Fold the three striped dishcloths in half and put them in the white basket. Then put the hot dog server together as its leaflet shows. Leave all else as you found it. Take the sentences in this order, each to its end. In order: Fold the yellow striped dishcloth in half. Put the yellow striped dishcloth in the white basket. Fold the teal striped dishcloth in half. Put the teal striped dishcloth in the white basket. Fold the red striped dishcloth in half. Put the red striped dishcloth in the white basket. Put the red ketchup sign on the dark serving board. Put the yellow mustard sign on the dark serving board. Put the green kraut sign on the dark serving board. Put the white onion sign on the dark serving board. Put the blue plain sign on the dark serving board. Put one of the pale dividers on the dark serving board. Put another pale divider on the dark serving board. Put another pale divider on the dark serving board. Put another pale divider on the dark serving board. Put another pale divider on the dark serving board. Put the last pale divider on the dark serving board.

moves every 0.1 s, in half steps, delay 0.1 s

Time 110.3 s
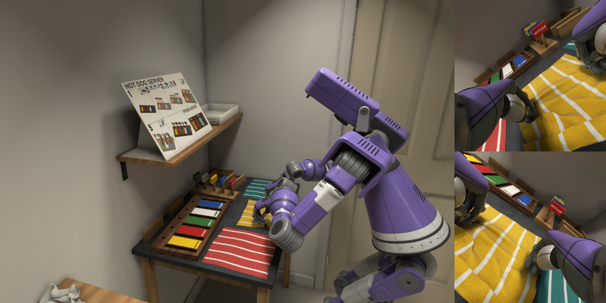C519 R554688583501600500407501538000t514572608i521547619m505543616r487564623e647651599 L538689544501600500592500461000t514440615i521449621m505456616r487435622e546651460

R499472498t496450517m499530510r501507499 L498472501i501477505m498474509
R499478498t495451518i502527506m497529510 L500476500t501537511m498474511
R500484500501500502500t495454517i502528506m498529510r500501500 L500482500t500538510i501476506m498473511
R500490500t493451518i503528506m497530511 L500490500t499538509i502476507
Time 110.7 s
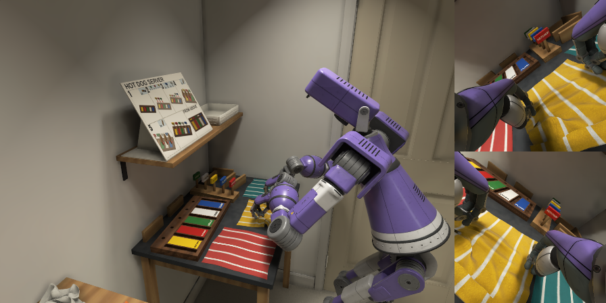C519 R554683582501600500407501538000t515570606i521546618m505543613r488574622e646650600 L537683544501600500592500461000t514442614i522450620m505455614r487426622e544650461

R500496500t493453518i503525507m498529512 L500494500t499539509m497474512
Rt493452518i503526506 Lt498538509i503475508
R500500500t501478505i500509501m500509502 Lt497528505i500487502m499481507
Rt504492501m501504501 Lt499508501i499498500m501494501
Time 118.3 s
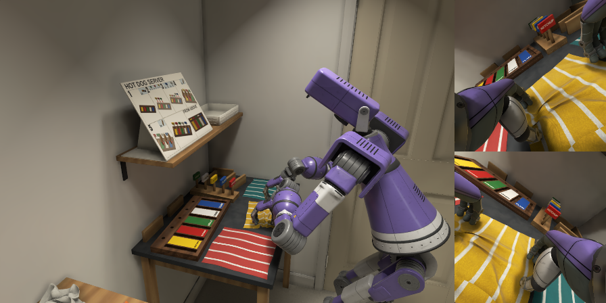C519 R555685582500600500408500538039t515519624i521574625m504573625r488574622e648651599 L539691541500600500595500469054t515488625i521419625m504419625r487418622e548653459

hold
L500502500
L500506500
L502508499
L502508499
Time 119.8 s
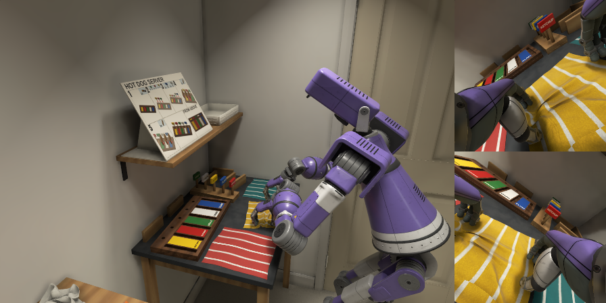C519 R555685582500600500408500538039t515519624i521574625m504573625r488574622e648651598 L539692541500600500595500470054t515488624i521419625m504419625r487417622e549653459

L496508502t501520499i501478499m500479500r500485500
L492508502t501525496i501473497m500472498r500484500
L489508501t501524494i501473493m500469497r500486499
L489506501t500512496i500491497m500471496
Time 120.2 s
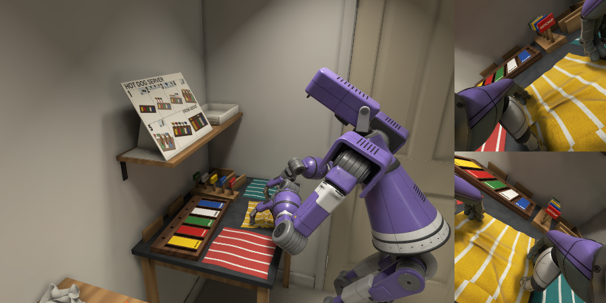C519 R555685582500600500408500538039t515519624i521574625m504573625r488574622e648651598 L538692542500600500595501469096t516515621i522391623m504397625r488397622e548653459

L490506503t500499501i499502501m500479496r500496500
L490504503500500500500t499493503i499507503m500495499
L495502503m500511503
L494506501t500495502i500504502m500515504
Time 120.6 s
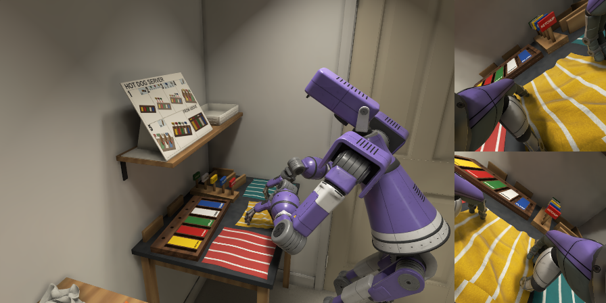C519 R555685582500600500408500538039t515519624i521574625m504573625r488574622e648651599 L536693542499600500595501470096t515516622i521392623m504382623r488393622e548653460

L494508501t500495502
L496508500t500494502m500510502
L496510500m500509502
L494510501t501494502m500509502
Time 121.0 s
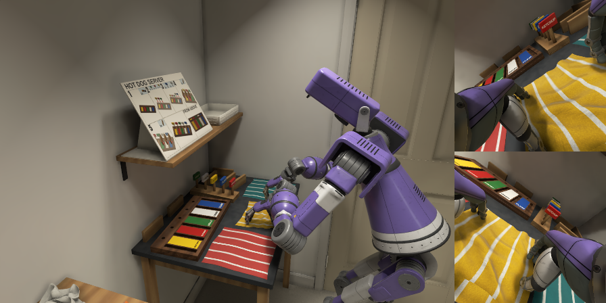C519 R555685582500600500408500538039t515519624i521574625m504573625r488574622e648651598 L535692543499600501595502469096t515515622i521397625m504390624r488393622e548653460

L494510501t501493502i501497499m500509502
L494510501499500498500m500509502
L494510501
L493508499t501494502
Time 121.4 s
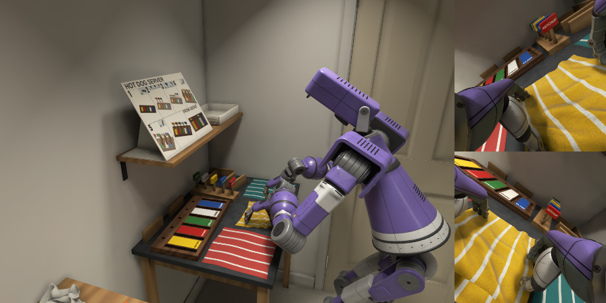C519 R555685582500600500408500538039t515519624i521574625m504573625r488574622e648651598 L533692543498600501595502469096t515513623i521394624m504395625r488393622e548652460

Lt501494502
Lm501503501
hold
Lt500494502m501501501
hold
Lm500500501
Lm500499501
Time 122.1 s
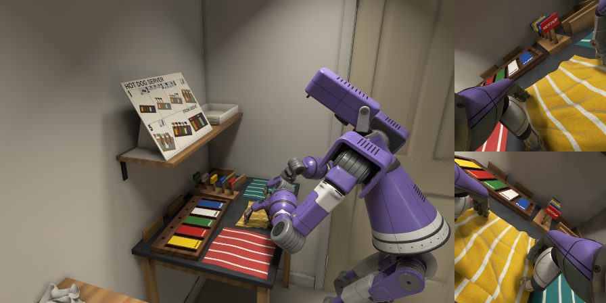C519 R555685582500600500408500538039t515519624i521574625m504573625r488574622e648651598 L533692543498600501595502470096t516511623i521394624m504396626r488393622e547652460

L500508500t500495501
L500504500m500498501
L500498500t500496501
L500492500t500498500m500498500
L500486500t499502500
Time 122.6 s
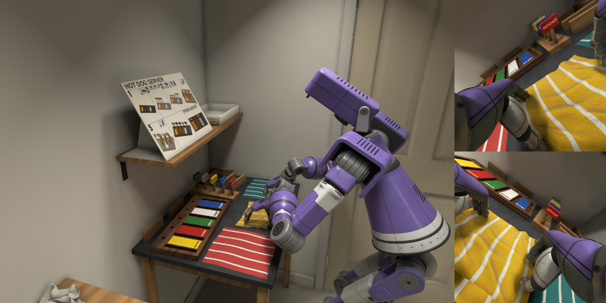C519 R555685582500600500408500538039t515519624i521574625m504573625r488574622e648652598 L533691543499600500595501470096t516507624i521394624m504395627r488393622e547652460

L501482502499502498500t499504499m500499499
L501484502t500504499
L503488501
L502492499
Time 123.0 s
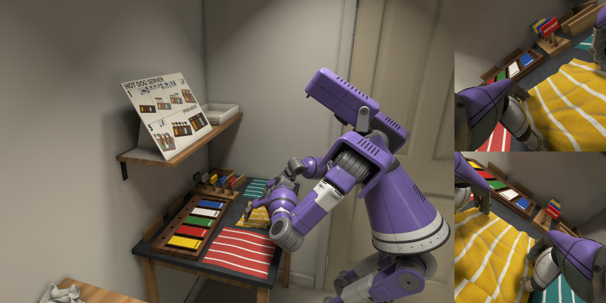C519 R555685582500600500408500538039t515519624i521574625m504573625r488574622e648651599 L533688543500600500595500469096t515511623i521394624m504394626r488393622e546652461

Lt500501500
hold
hold
hold
L503498501t500495501i500509501m500505499r500505500
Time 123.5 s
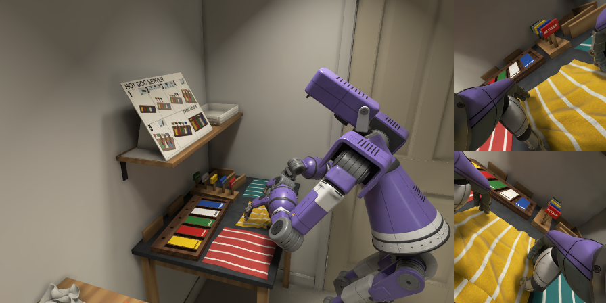C519 R555685582500600500408500538039t515519624i521574625m504573625r488574622e648651598 L533687543500600500595500469096t515512623i521394624m504394626r488393622e546651461

L504496500t500489501i500515501m500511499r500511500
L507494501500502500500t500488501i500514500m500512500r500511500
L509494500t500487500i500511500m500513500r500511500
L511492499500502500500t500487500i500512500m500513500r500511500
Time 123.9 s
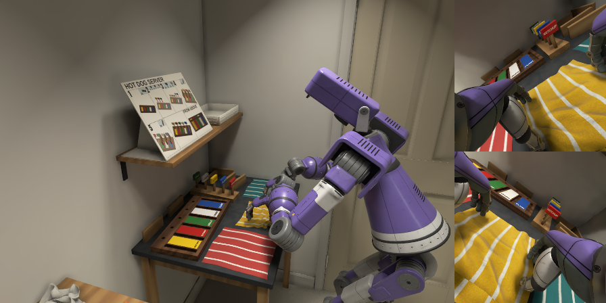C519 R555685582500600500408500538039t515519624i521574625m504573625r488574622e648651598 L535686543500600500595500468074t515499624i521412625m504408625r488406622e546652461

L512490498t500487500i500513500m500512500r500511500
L512490498499502498500t500488500i500511500m500512500r500511500
L512492498t500490500i500505500m500510500r500512500
L511492499502502499500t500497500i500503500m500505500r500505500
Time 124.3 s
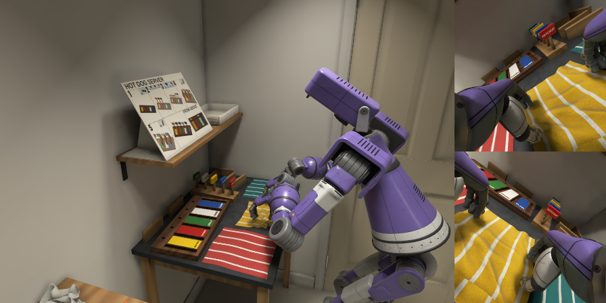C519 R555685582500600500408500538039t515519624i521574625m504573625r488574622e648651598 L537684543500600500594500467044t515483624i521425625m504423625r488421622e546652462

L509494500t500498500m500503500r500505500
L506496499500502500500i500502500m499500500
L504496500t500491499i499506499m500503500
Lt500499500i500501500m500500501
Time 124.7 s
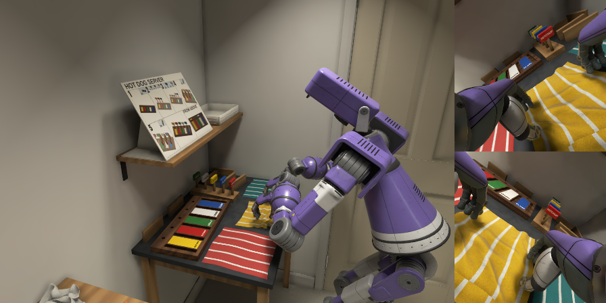C519 R555685582500600500408500538039t515519624i521574625m504573625r488574622e648651598 L539683542500600500594500465037t515480624i521429625m504426625r488426622e547652461

Lt499500500i500498500m500501500
Lt500502500
Lt500501500
Lm500499500
hold
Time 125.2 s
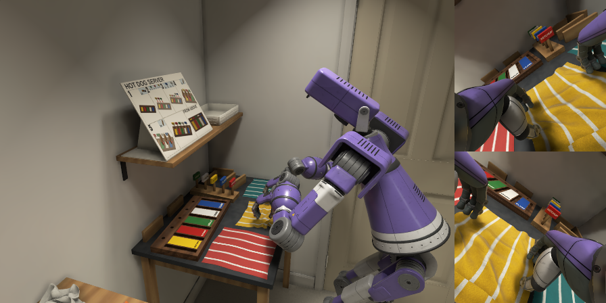C519 R555685582500600500408500538039t515519624i521574625m504573625r488574622e648651598 L539683543500600500594500465038t515480624i521427625m504426625r488426622e546652461

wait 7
R498502501502498499500 L497504499
R497506499 L496510500
R495508498500496500500 L493514499
R496512500500494500500 L493518499
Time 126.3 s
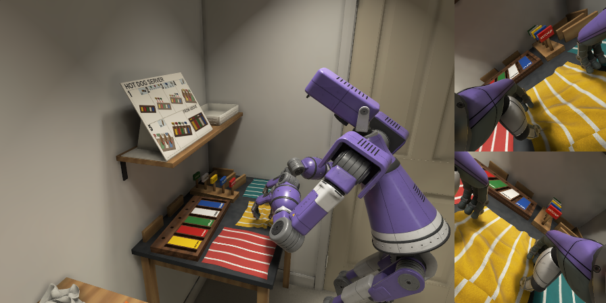C519 R555686582500600500407500537039t515519624i521574625m504573625r488574622e647651598 L538684543500600500594500465038t515480624i521427625m504426625r488426622e547652461

R498516501 L494522501
R499518498 L497522499
R501518497 L500520500e500498496
R502516499 L500518500
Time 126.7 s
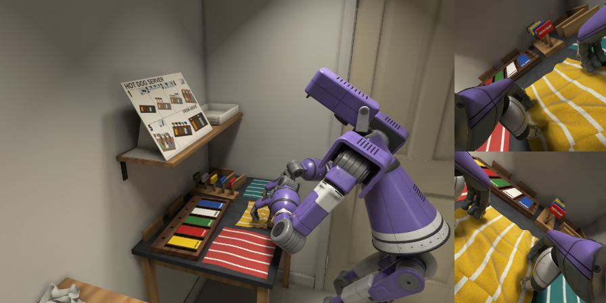C519 R554690582500600500406500535039t515519624i521574625m504573625r488574622e648652598 L537689542500600500594500465038t515480624i521427625m504426625r488426622e547652460

R501512502 L498514501
R501510502 L500510500
hold
hold
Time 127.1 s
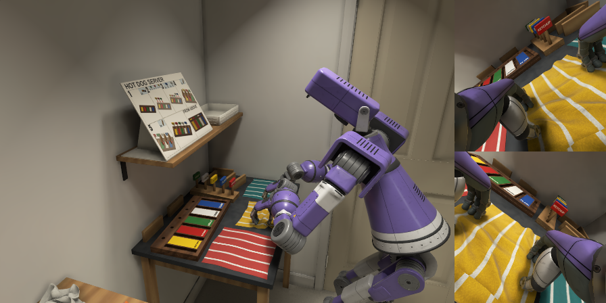C519 R554692582500600500406500535039t515519624i521574625m504573625r488574622e649653597 L537691543500600500594500465039t515480624i521427625m504426625r488426622e548652459

hold
R498502501 L500502500
R498506501 L500506500
R500508500 L500510500
R502510499t500501500m500501501 L500512500
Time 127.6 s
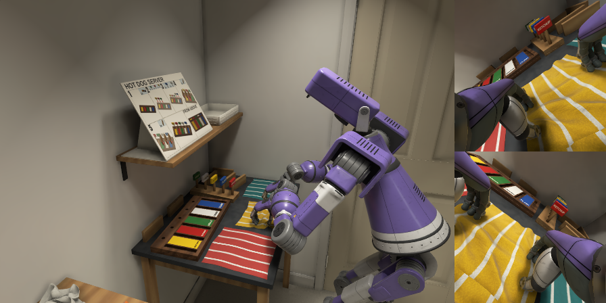C519 R554692582500600500406500535039t515519624i521573625m504573625r488574622e649653597 L537692543500600500594500465039t515480624i521427625m504426625r488426622e548652459

hold
R500512500t500501500
L500510500m500500501
Rm501502500 Li500499501
R500510500t500502500 Lt500499501
Ri500501500m501502501 L500508500
Rm500502501
Lm501500500
hold
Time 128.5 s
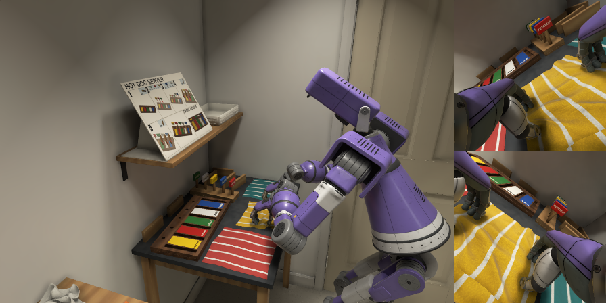C519 R554692582500600500406500535039t515519624i521573625m504573625r488574622e649653597 L537692543500600500594500466038t515480625i521427626m504427625r488426622e548653460

hold
Rt500505500i500496500m500496500r500495500 Lt500493500i500506500m500505500r500506500
R500510500499500498500
Ri500495500m500495500r500495500 L500510500499500498500i500507500m500505500r500506499
Rt501501500i500495500m500495500r500495500 Lt501495499i500504499m500501500r500505499
R502510499498500496500i500495500m499500500 L499510498t502480495i500512497m500505498r500506500
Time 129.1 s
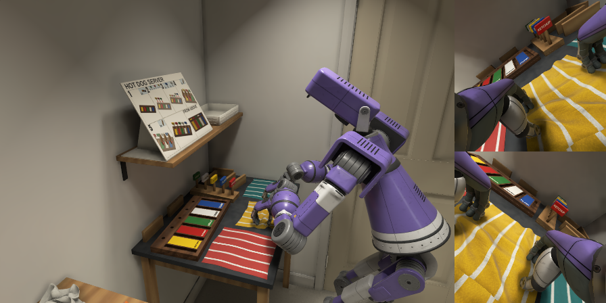C519 R554692582500600500406500535037t514519625i521570625m504572625r488569622e648653597 L537692543501600500594499466033t514479625i521430626m504432626r488433622e548653460

Rt501509498i500496499m500498499r500497500 L501508497497502499500t503467489i500519494m500508497
Rt502525494i500488496m500493498 Lt504465487i499521494m500509497
R504512500t503536487i500480493m500489497r500499500 L500506500t502482492i499512496r500502500
Rt504533486i499478493m500489497r500498500 Lt501493498i500507499m500503500r500502500
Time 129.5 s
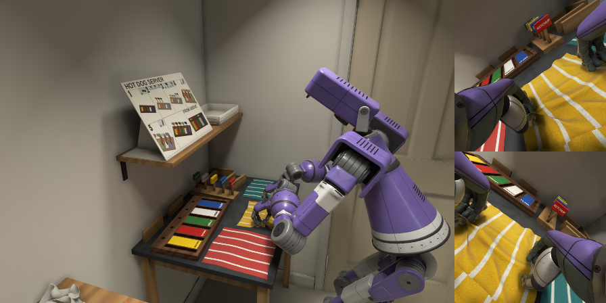C519 R554692582501600500406501535024t516529623i521567625m504569624r488565622e648653597 L537692543501600499594499465001t516456619i521442623m504438623r488438622e548653460

Rt502519491m500489497r500496500 L502506499t500497500i500504499m500501500r500503500
Rt502511495i499488496m500494499r500495500 Lt500500501i500503500m500501501r500504500
Rt501506498i500489497m500498501r500495500 Lt500502502i500501500r500504500
Rt501501501i500492499m500500502r500496500 Lt500504502i500500501
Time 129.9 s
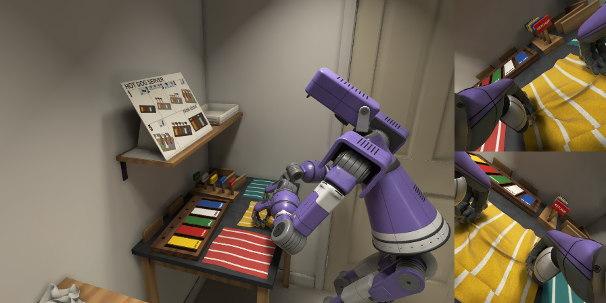C519 R554692582501600500406501535000t516547618i520558623m504558622r488560622e648653597 L537692543501600500594499465002t516458621i520443624m504439624r488441622e548652460

Rt500497503i500494500m500501502r500496500 Lt500504502
Rt500495503i500496500r500496500 Lt499504501i500499501r500501500
Rt500494503m500500501 Lt499504501m500500501r500501500
Rt500495502i500498500r500498500
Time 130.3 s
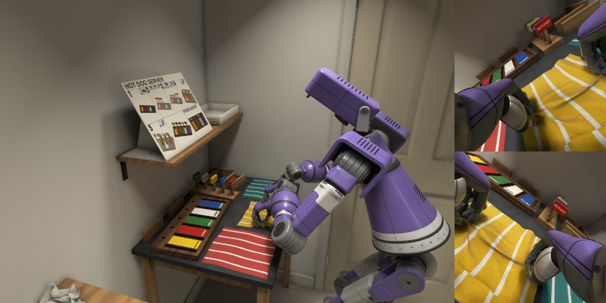C519 R554692582501600500406501535000t516542621i521556624m504558624r488555622e648653597 L537692543500600500594499465006t516462623i520443624m504439624r488444622e548652460

Rt500496502i500499500r500498500 Li501498501r500501500
Rt499496502m500501501 Lt500502501
hold
Rr500499500
Rt500502499i500497499m500499500 Lt500497499i500501500m500501500
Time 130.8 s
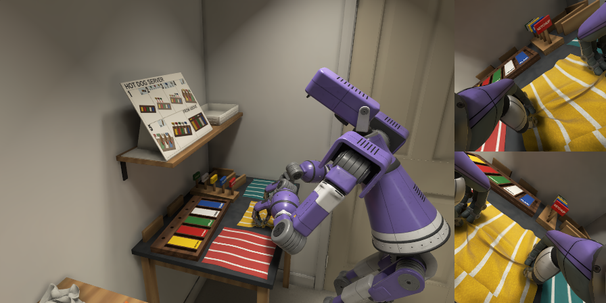C519 R554692582501600500406501535004t516538623i521556625m504558624r488553622e648653597 L537692543500600500594499465007t515464624i521444624m504439625r488445622e548652460

R504508498t501509497i500493498m500497499 L503506501t501491497i500504499m500503499
Rt501516494i500489497m500495499 Lt502484494i499508497m500505498r500501500
Rt501513495 Lt502486494
Rt501513495i499490496m500497499r500499500 Lm500505499
R504508498t501514495i499489496m500497499r500498500 L504504498t501488495i500508497
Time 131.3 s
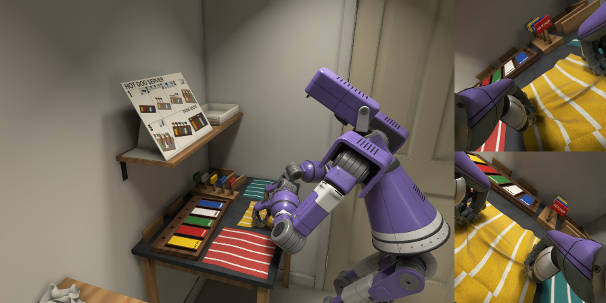C519 R554692582501600500406501535000t516542622i521554625m504554624r488552622e648653597 L537692543501600500594499465001t516458622i520444624m504441624r488445622e548653460

hold
R504506498 L502506499i500509497r500501500
Rt501514494i499488496m501497499r500498500 Lt501488495
hold
Rt501515494 Lt501487495m500504498r500501500
Ri498488495m500497499
hold
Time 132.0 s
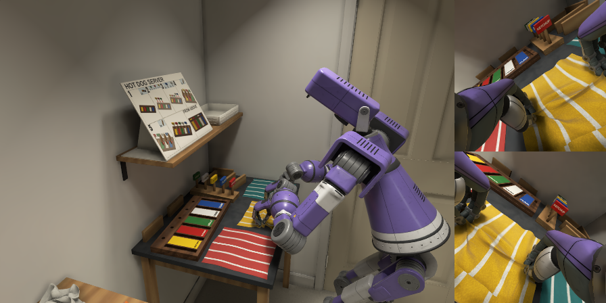C519 R554692582501600500406501535000t516542623i522554626m505553624r488549622e648653597 L537692543501600499594499465000t516458622i521444624m504442624r488446622e548652460

R504508498i499487495m500496499
hold
R504506498r500499500 L504504498
R503502496t501516493 L502500499
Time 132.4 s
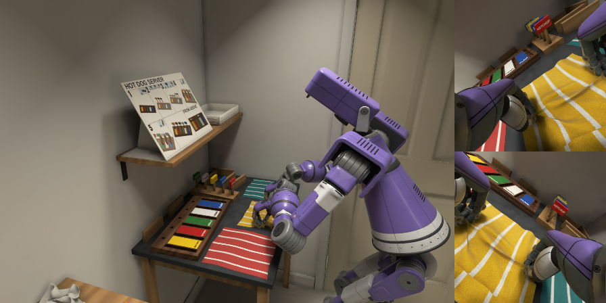C519 R554692582501600500406501535000t516542623i522554626m504552624r488549622e648653597 L537692543501600499594499465000t516458622i521444624m504442624r488446622e548652460

R503494496500498500500 L502492499
R502486499 L503484501
R501478502 L500478500
R498476501 L498476501m500503499
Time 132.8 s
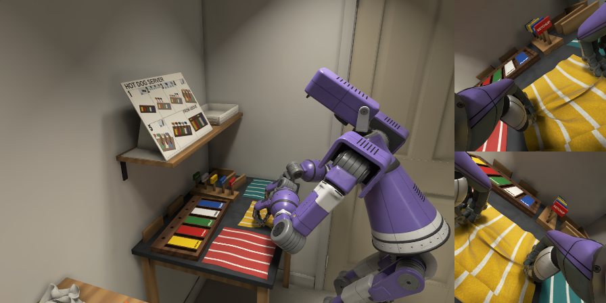C519 R554690582501600500406501534000t516542623i522554626m504552624r488548622e648652598 L537690543501600499594499465000t516458622i521444625m504443624r488447622e547652460

R497476499 L498474501
R500476500 L500474500i499510496
R500476500 L500476500t501487495r500501500
R500480500 L500480500
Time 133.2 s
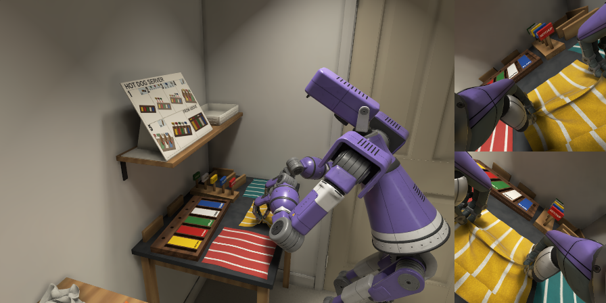C519 R554684582501600500406501534000t516542623i522554626m504552624r488548622e646651599 L537684543501600499594499465000t516458622i521444625m504444624r488447622e546651461

R497484499 L498484501
R500490500 L498488501503498501500m500503499
R500494500
R500498500503500501500 L500498500500500500500
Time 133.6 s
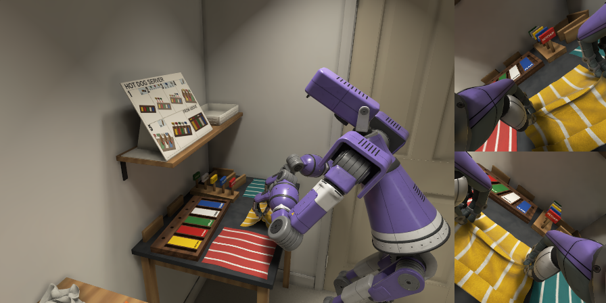C519 R554681582501600500406501534000t516542623i522553626m504552624r488548622e646650599 L537681543501600501594499466000t516458622i520444625m504444624r488447622e546651462

L500500500
hold
hold
hold
R496490502498500501500 L499492498
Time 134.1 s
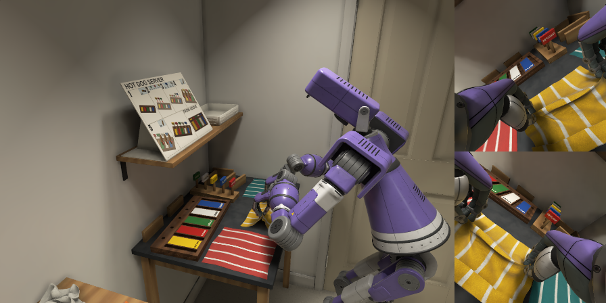C519 R554681582501600501406500534000t516542623i522553626m504552624r488548622e646650599 L537681543501600500594499466000t516458622i520444625m504444624r488447622e545651462

R495480503 L497480499501500502500
R491470505499500503500 L496468500
R487460505500500504500 L494462501500500504500e483486511
R485454506502500504500 L490456503501500506500
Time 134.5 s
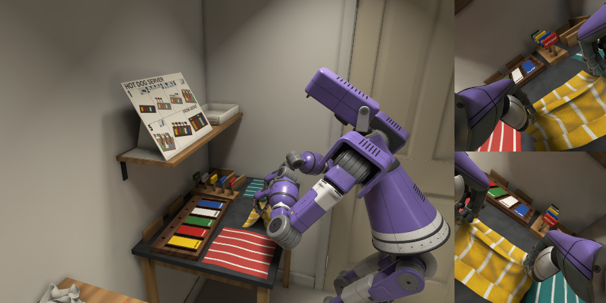C519 R552675583498600500406498534000t516542623i522553626m504552624r488548622e643649600 L536674543499600501594501465000t516458622i520444625m504444624r488447622e543649463

R484454509502500504500 L488454502500500504500
R482452509501500506500 L488452504502500504500
R482452509501500506500 L488452504503502505500
R482452509503502505500e479478511 L488450507502502508500
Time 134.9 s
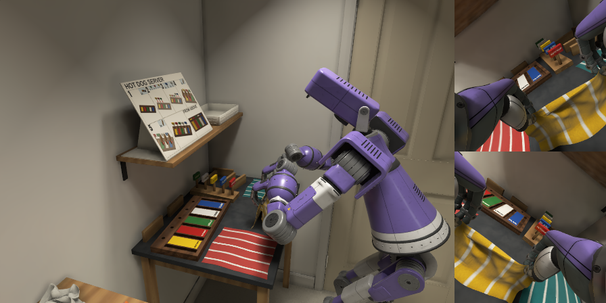C519 R548665584495600501406495534000t516542623i522553626m504552624r488548622e640646601 L534665544496600502594505465000t516458622i520444625m504444624r488447622e541647466

R482454509504502507500 L486454508502504508500
R482452512502504508500 L482454509502506508500
R481452510502504508500 L480452509505508509500
R481452510503504510500 L479452511505510509500
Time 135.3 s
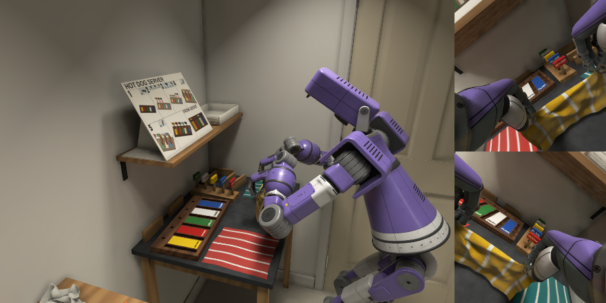C519 R544654587489599503408489536000t516542623i522553626m504552624r488548622e634641603 L529654546489599505591512461000t516458622i520444625m504444624r488447622e537642469

R482456512505506509500 L479456511503510510500
R483462511505506509500 L481460510505510509500e482476501
R485466510504504507500 L482468509504508507500e485478497
R488476507503502505500 L486476508503506505500
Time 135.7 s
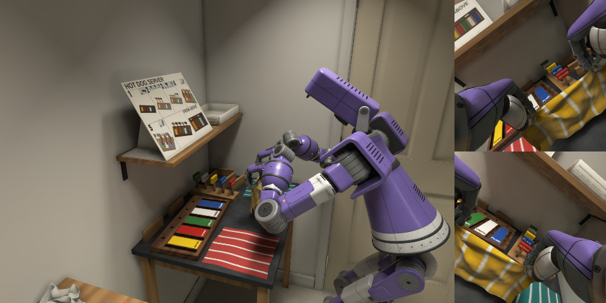C519 R540645589483598507410482539000t516542623i522553626m504552624r488548622e630639604 L525645548483598509587519455000t516458622i520444625m504444624r488447622e533637469

R491482505503502505500 L491482505502504504500
L496494502
R498498501
L500500500
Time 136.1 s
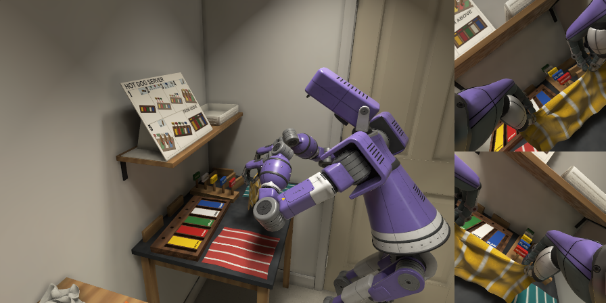C519 R539643590481598508411479540000t516542623i522553626m504552624r488548622e629638604 L524643549482598510586521454000t516458622i520444625m504444624r488447622e533636469

hold
hold
hold
hold
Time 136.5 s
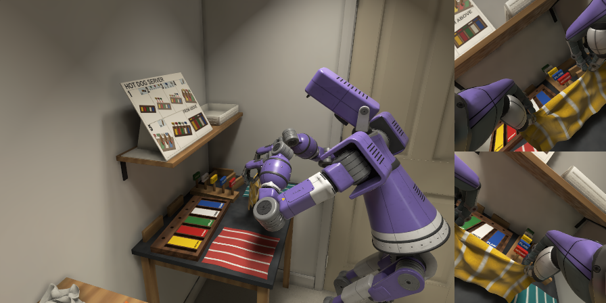C519 R538643590481598508411479540000t516542623i522553626m504552624r488548622e629638604 L524643549482598510586521454000t516458622i520444625m504444624r488447622e533636469

hold
hold
hold
hold
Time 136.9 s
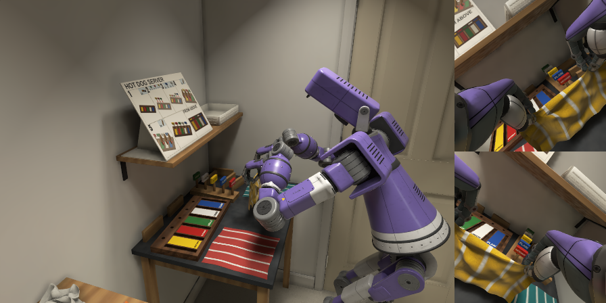C519 R538643590481598508411479540000t516542623i522553626m504552624r488548622e629638604 L524643549482598510586521454000t516458622i520444625m504444624r488447622e533636469

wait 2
Re494520480
Re487538464
Re488536461
hold
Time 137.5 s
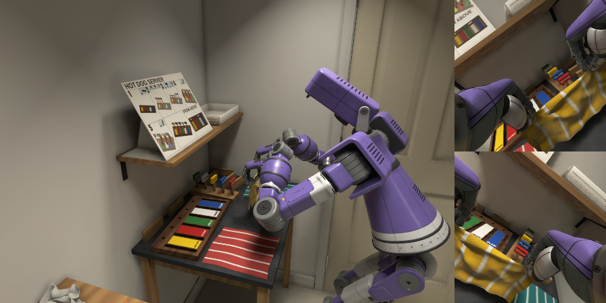C519 R538643590481598508411479540000t516542623i522553626m504552624r488548622e627644598 L524643549482598510586521454000t516458622i520444625m504444624r488447622e533636470

hold
hold
hold
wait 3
R500484504 L497486504501502502500
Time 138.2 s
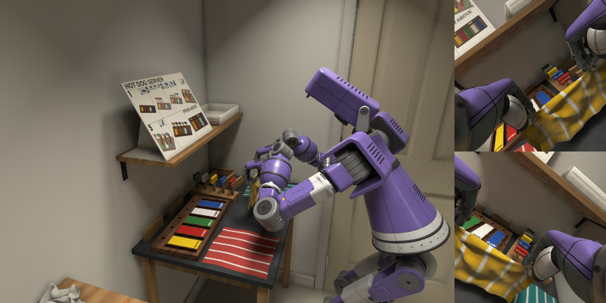C519 R538643590481598508411479540000t516542623i522553626m504552624r488548622e627644597 L524643549482598510586521454000t516458622i520444625m504444624r488447622e533636469

R496468509501500502500 L496468509
R493452513502500504500 L494450514502500504500
R493440517502500504500 L492440518502500504500
R494430519501500506500 L493432522503502505500
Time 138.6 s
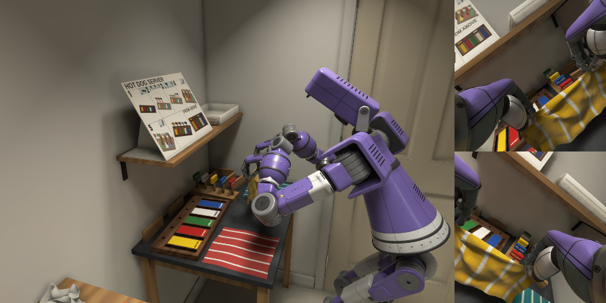C519 R537635592479597509411478540000t516542623i522553626m504552624r488548622e625641599 L523635551480597511586523454000t516458622i520444625m504444624r488447622e531634473

R494428523501500506500 L494428523503502505500
R497426524503500505500 L497426524503502505500e482452542
R498426526504500507500 L499426528504502507500e478438535
R501428527504502507500 L501428527504504507500e478432527
